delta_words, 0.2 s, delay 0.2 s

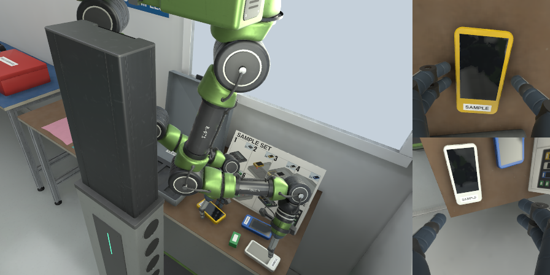R 332 847 574, 18 97 13, 59 -22 78, 100, tips 0 -59 145, 12 58 147, -12 58 146. L 106 961 788, 0 100 0, -73 0 -69, 83, tips 0 51 145, 12 -50 146, -12 -50 146. Base. Camera 982, 5 59 81, 100 -9 0

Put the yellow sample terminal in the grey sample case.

R right 0 tipaway 0 open 1t500500500i500501500m500500500 L down 2 away 1 tipaway 0 close 12t500491500i500508500m500508500
